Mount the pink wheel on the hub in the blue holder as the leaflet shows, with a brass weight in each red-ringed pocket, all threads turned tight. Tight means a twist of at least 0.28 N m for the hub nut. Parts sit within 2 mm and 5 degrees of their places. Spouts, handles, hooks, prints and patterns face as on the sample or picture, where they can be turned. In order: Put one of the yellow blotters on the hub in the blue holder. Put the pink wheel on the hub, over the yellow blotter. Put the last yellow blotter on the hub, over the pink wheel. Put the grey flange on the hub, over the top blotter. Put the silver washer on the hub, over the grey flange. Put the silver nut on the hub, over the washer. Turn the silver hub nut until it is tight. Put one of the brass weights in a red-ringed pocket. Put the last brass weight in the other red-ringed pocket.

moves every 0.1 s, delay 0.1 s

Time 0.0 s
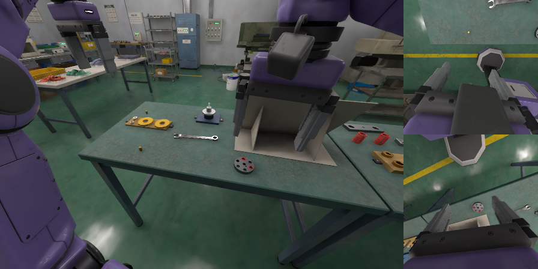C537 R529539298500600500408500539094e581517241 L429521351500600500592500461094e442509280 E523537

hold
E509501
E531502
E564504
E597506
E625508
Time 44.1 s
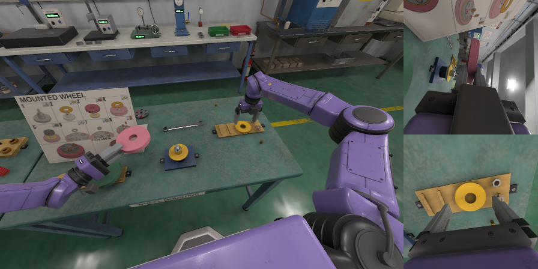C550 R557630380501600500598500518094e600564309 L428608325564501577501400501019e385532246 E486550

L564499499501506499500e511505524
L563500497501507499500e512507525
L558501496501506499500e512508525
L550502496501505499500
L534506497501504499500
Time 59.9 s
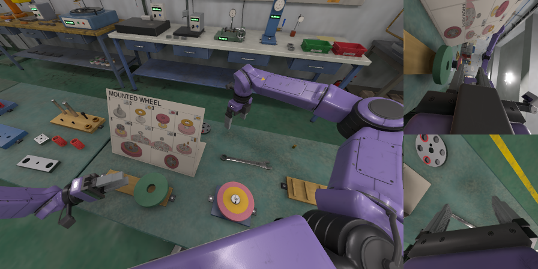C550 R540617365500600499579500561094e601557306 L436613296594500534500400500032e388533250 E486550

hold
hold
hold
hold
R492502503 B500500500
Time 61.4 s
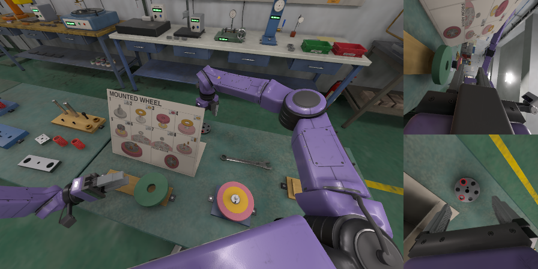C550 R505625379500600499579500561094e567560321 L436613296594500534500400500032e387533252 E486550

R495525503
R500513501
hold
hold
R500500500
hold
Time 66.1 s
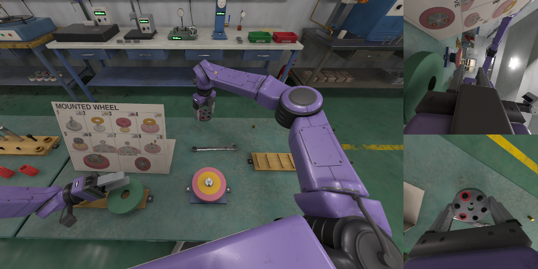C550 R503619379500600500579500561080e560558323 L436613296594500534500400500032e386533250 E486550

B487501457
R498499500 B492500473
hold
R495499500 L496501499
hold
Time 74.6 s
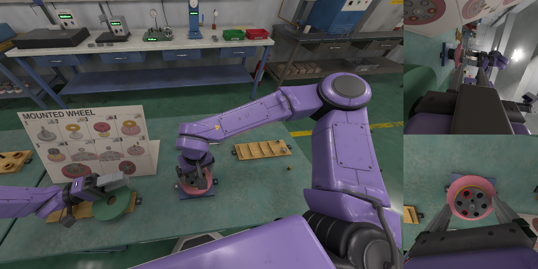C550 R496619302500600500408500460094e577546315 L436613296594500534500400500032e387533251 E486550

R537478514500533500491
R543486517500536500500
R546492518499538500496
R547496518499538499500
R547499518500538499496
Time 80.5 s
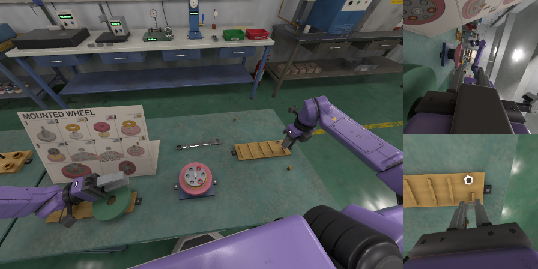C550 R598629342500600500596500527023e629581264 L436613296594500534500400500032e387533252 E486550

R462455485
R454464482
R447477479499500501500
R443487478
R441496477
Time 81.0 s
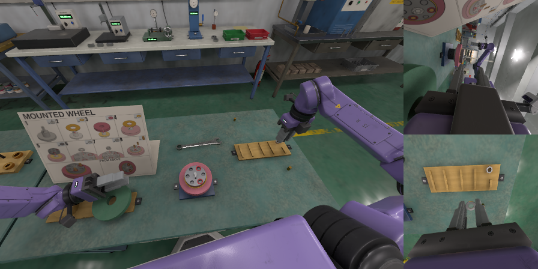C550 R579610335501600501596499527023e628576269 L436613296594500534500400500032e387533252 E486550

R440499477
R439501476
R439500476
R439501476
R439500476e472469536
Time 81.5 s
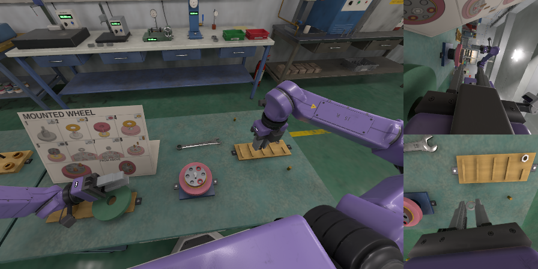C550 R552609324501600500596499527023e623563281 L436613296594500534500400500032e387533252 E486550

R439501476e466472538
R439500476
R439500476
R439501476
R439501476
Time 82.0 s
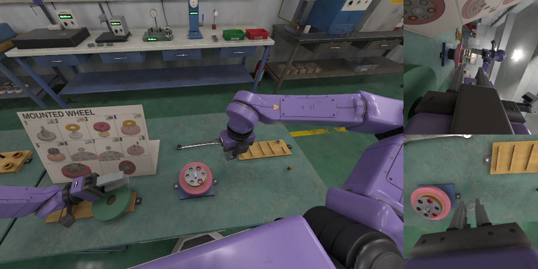C550 R524609313501600500596499527023e606548299 L436612296594500534500400500032e387532251 E486550

R440502476
R445506478
R453510481
R469514488
R485516494
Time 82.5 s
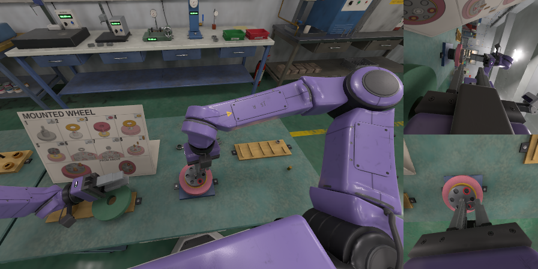C550 R498610303501600500596499527023e580542312 L436612296594500534500400500032e387532251 E486550

R495512499500500501500
hold
R500501500
hold
hold
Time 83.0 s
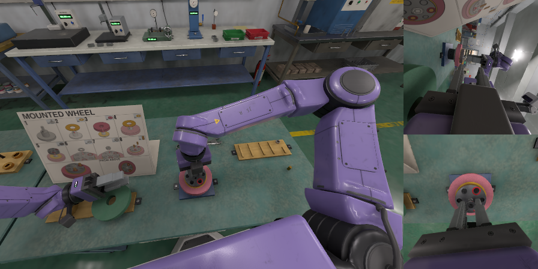C550 R494615301500600500596500527023e575543314 L436612296594500534500400500032e387532251 E486550

hold
hold
R500501501
R500502501
R500504501
R500504501
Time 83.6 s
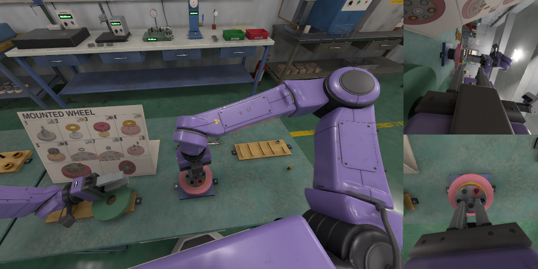C550 R494615302500600500596500527023e575543314 L436612296594500534500400500032e387533251 E486550

R500505500
R500505500
R500506499
R500507499
R500507499
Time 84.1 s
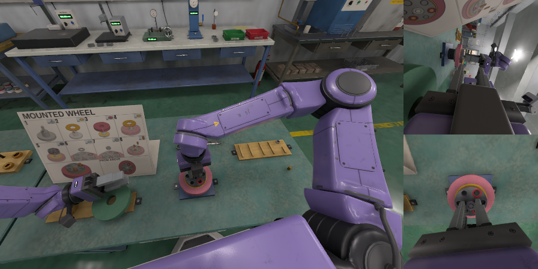C550 R494618302500600500596500527023e575544315 L436612296594500534500400500032e387533251 E486550

R500507499
R500507499
hold
hold
R500500500
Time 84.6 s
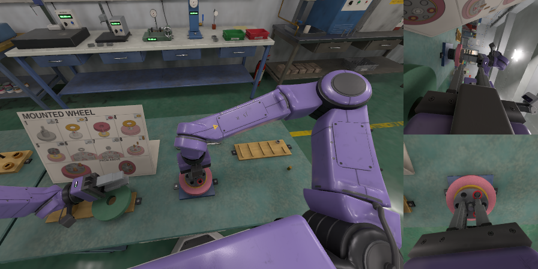C550 R494620302500600500596500527023e574546315 L436612296594500534500400500032e387532251 E486550

hold
hold
hold
hold
R500500500500500500511
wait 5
R501493500500501500500
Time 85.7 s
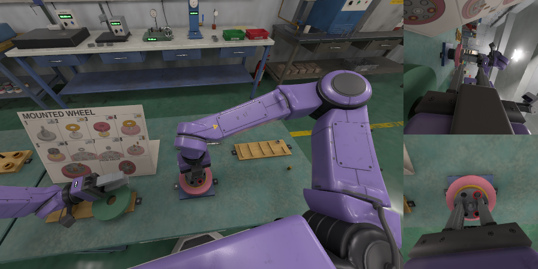C550 R494620302500600500596500527034e574546315 L436612296594500534500400500032e387532251 E486550

R505485501500503500500
R516477508500511500500
R530475515500518500500
R543478522500525500500
R551485525500527500500
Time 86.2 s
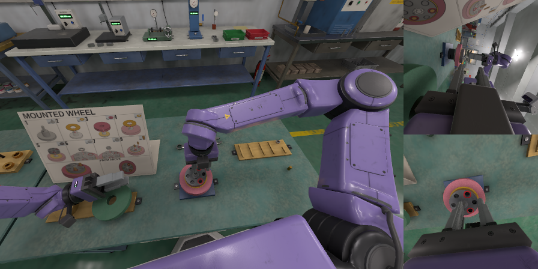C550 R501612306500600500599500511034e582543312 L436612296594500534500400500032e387533251 E486550

R555492528500529500500
R556497529500529500500
R557499529500529499500
R557500529500529499500
R557500529500529499500
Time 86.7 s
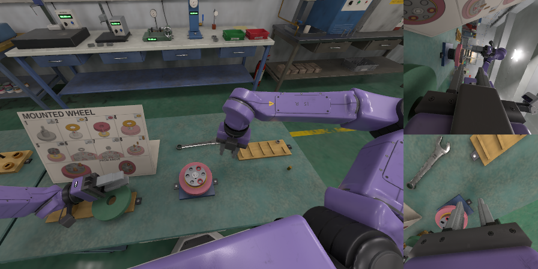C550 R527609319499600500594501465034e607549299 L436612296594500534500400500032e387533251 E486550

R557501529500529499500
R557501529500529499500
R557501530500529499500
R557500530500529498500
R557500530500529498500
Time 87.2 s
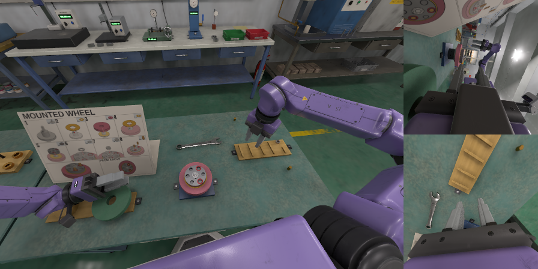C550 R553609332498600500568501427034e621560285 L436612296594500534500400500032e387533251 E486550

R557501529500529499500
R557503529500530499497
R556508529500530499497
R554517528500531499500
R548530525500531499500
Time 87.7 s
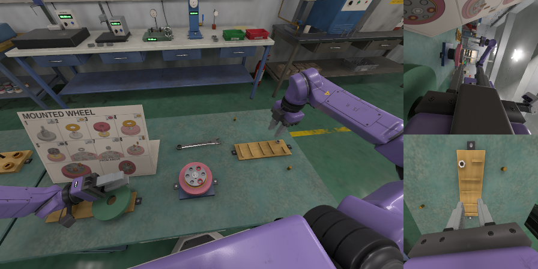C550 R576610344499600500531500405031e625568277 L436612296594500534500400500032e387533251 E486550

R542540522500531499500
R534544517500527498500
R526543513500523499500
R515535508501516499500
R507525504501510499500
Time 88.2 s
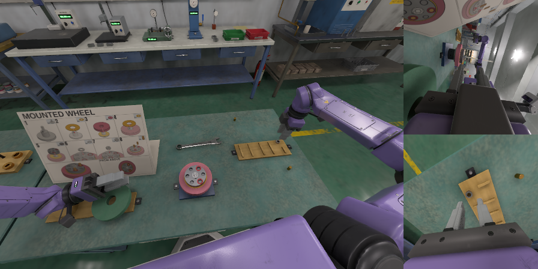C550 R595629354499600499483499401031e626571276 L436612296594500534500400500032e387532251 E486550

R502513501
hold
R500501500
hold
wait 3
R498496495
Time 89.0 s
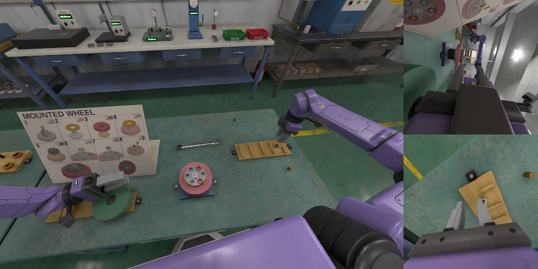C550 R596634355500600500478500403031e626571276 L436612296594500534500400500032e387532251 E486550

R495493490500501500500
R491492484
R490495481500502500500
R492502486
R496508493
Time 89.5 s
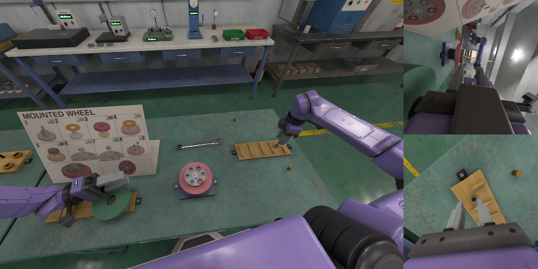C550 R593631349500600501476501403031e627574273 L436612296594500534500400500032e387533251 E486550

R499508498
hold
hold
hold
hold
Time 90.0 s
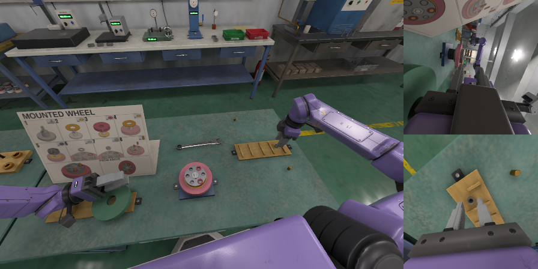C550 R593633348500600500476500403031e628575271 L436612296594500534500400500032e387532251 E486550

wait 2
R499505500500498500500
R499511500500496500500
R499515500
R500515500
R500513500
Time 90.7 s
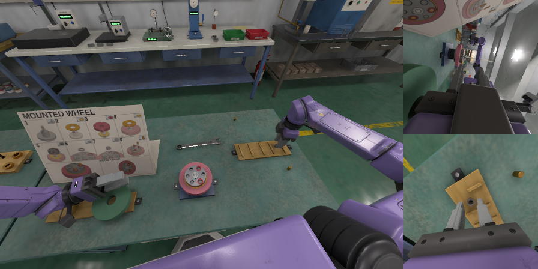C550 R593637348500600500479500402031e628575272 L436612296594500534500400500032e387533251 E486550

R500511500
R500507500
hold
hold
R500500500500500500484
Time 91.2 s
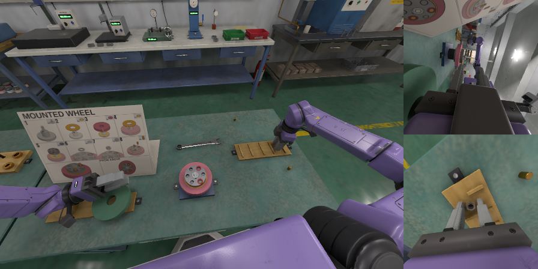C550 R592641348500600500479500402031e627575272 L436612296594500534500400500032e387533251 E486550

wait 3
R500500500500500500495
hold
hold
R499491499500497500500
R497483498500494500500
R490477495500485500500
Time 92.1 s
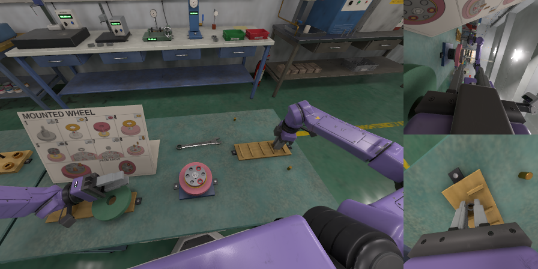C550 R592640348500600500480500402018e627575272 L436612296594500534500400500032e387533251 E486550

R482477491500476500500
R472481487499468500500
R465487484499463500500
R461490482500461500500
R461490481500460501500
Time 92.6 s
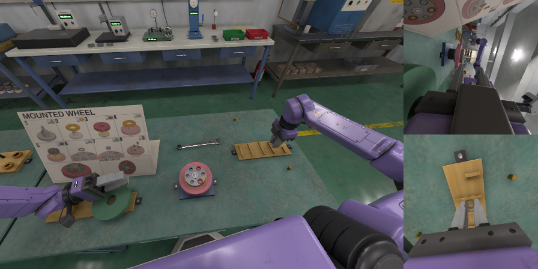C550 R583631344500600500520500402018e627574272 L436612296594500534500400500032e387533251 E486550

R461490481500461501500
R461490482500461500500
R461491482500461500500
R461491482500460500500
R461491481499460501500
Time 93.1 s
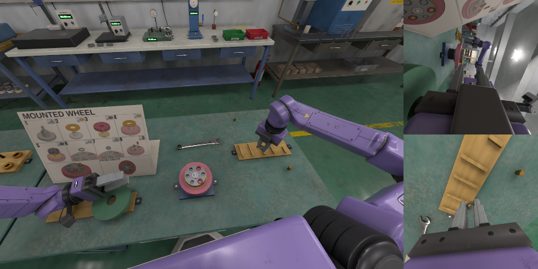C550 R566627336500600501570500429018e625570277 L436612296594500534500400500032e387533251 E486550

R461490481499461501500
R461490481499461501500e488483520
R461490482500461501500
R461491482500461501500
R461490482500461501500
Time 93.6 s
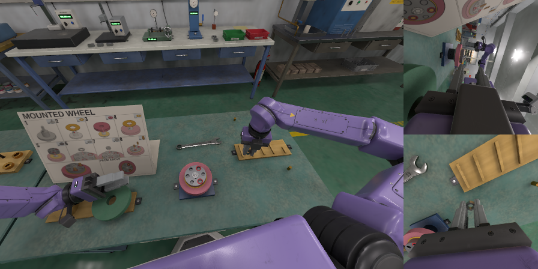C550 R546622326500600500600500492018e620561287 L436612296594500534500400500032e387533251 E486550

R461490482500461500500
R461490481500460500500
R461491482500460501500
R461491482499461501500
R461490482499461501500
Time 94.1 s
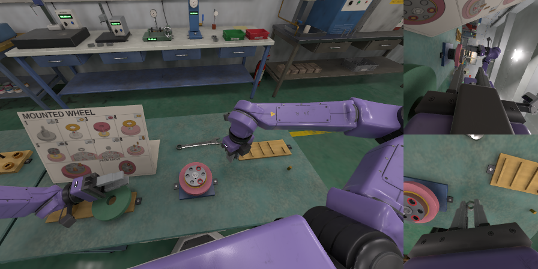C550 R530618318501600500587499549018e609550298 L436612296594500534500400500032e387533251 E486550

R460490482500461501500
R460490482500461501500
R460490482500461501500
R460490482499461501500
R461490483499461501500
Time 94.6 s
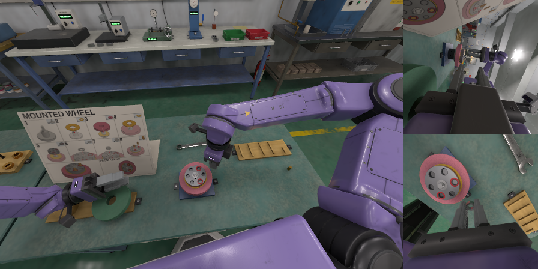C550 R510613309501600500535499594018e592542307 L436612296594500534500400500032e387533251 E486550

R465494485500464501500
R471498487500468501500
R481506491500476501500
R490512496500484501500
R497511499500492501500
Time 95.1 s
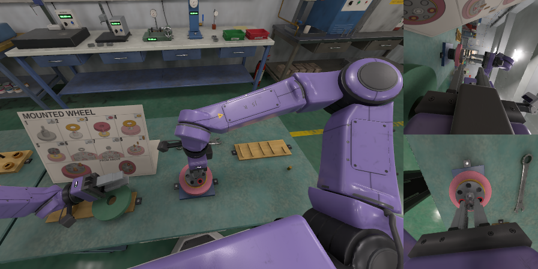C550 R495612302500600500480500598018e577538311 L436612296594500534500400500032e387533251 E486550

hold
hold
hold
hold
hold
hold
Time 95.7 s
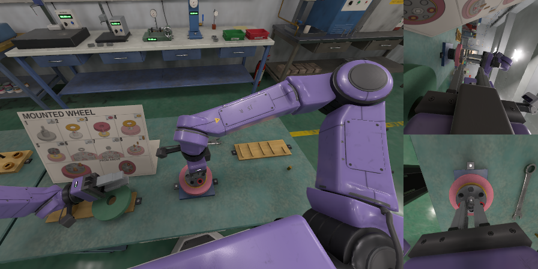C550 R494615301499600500473500596018e575539312 L436612296594500534500400500032e387533251 E486550

R500501500
R500502501
R500504501
R500504501
R500505500
R500505500
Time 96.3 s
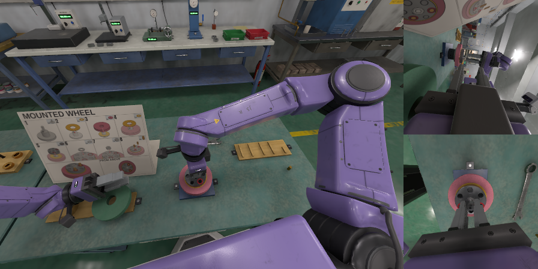C550 R494616302500600500473500596018e575540313 L436612296594500534500400500032e387533251 E486550

R500505499
hold
hold
R500501499
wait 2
R500501499500523500500
R500501499500546500500
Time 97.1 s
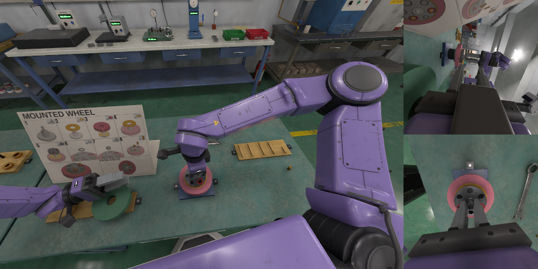C550 R494617302500600500473500596018e575540313 L436612296594500534500400500032e387533251 E486550

R500501499500562500500e500507503
R500501500500565500500
R500501500500565500500
R500501500500565500500
R500501500499565500500
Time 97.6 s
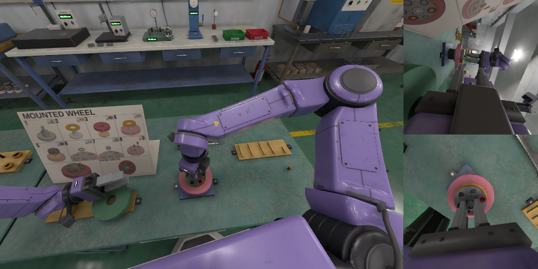C550 R494617302500600500548500587018e575542314 L436612296594500534500400500032e387533251 E486550

R500501500499565500500
R500502500500565500500
R500502500500566500500
R500502500499566500500
R501502500499565500500
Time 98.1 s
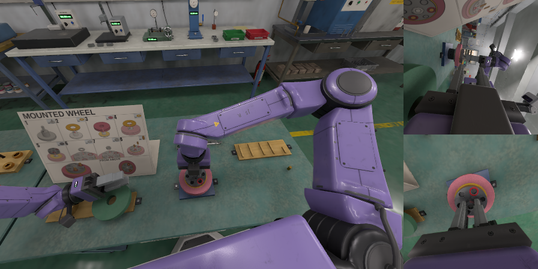C550 R494617302500600500600500491018e575544315 L436612296594500534500400500032e387533252 E486550

R501502500500565500500
R501502500500563500500
R501502500500551500500
R501502500500536500500
R501502500500520500500
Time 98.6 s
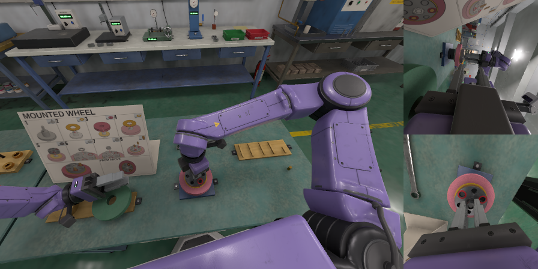C550 R494617302500600500547500412018e576547316 L436612296594500534500400500032e387533251 E486550

hold
hold
hold
R500500500
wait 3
R500500500500500500510
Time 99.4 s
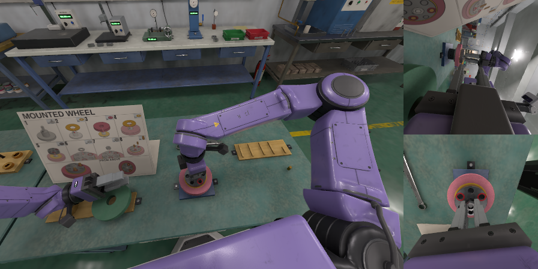C550 R494617302500600500531500405018e575547316 L436612296594500534500400500032e387532251 E486550

hold
R501500500500499500500
R501501500500482500500
R501501500500460500500
R501501500500444500500
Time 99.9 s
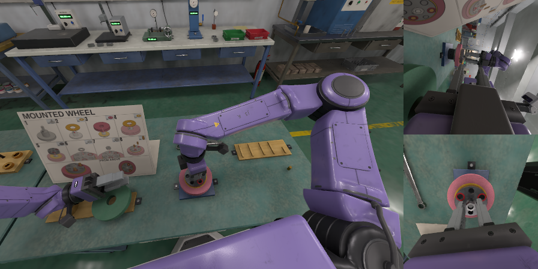C550 R494618302500600500537500407028e575547316 L436612296594500534500400500032e387532251 E486550

R500500500500439500500
R500500499500438500500
R500500499500438500500
R500500500500438500500
R500500500500438500500
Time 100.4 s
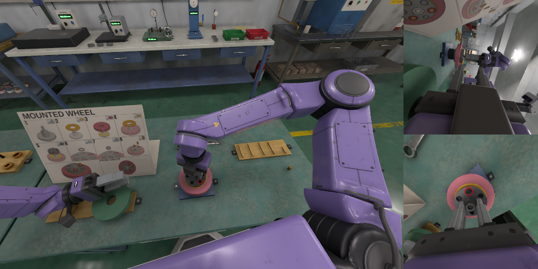C550 R494618302500600500597500476028e575545315 L436612296594500534500400500032e387532251 E486550

R500500500500438500500
R500500500500438500500
R500500500500438500500
R500500500500438500500
R500500500500438500500
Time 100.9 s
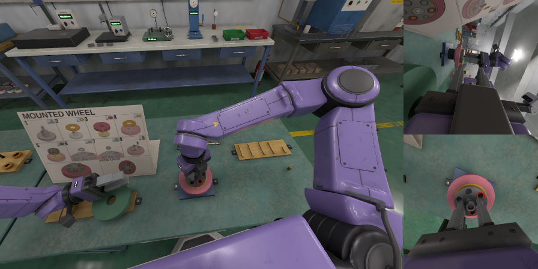C550 R494618302500600500572500570028e575543314 L436612296594500534500400500032e387532251 E486550

R500500500500438500500
R501500500500438500500
R500499500500438500500
R500499500500438500500
R500500500500438500500
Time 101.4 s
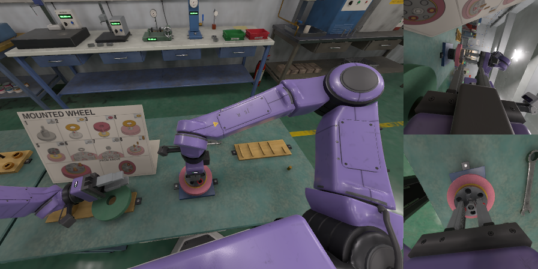C550 R494618302500600500480500598028e574541313 L436612296594500534500400500032e387533251 E486550

R500500500500438500500
R500500500500438500500
R500500500500438500500
R500500500500438500500
R500500500500438500500
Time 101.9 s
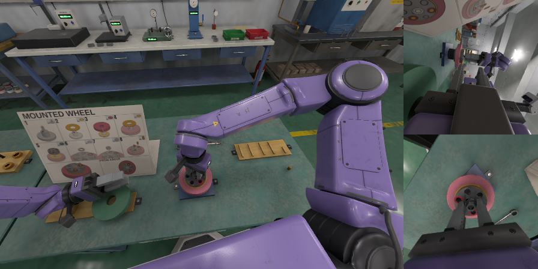C550 R494618302500600500410500544028e574540313 L436612296594500534500400500032e387532251 E486550

R500500500500438500500
R500500500500438500500
R500500500500440500500
R501500500500456500500
hold
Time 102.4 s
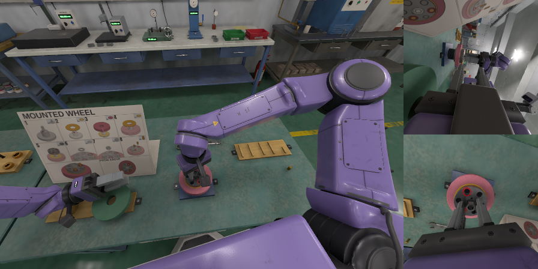C550 R494618302500600500420500440028e574539312 L436612296594500534500400500032e387532251 E486550

R500500500500494499500
R500500500500499499486
hold
hold
hold
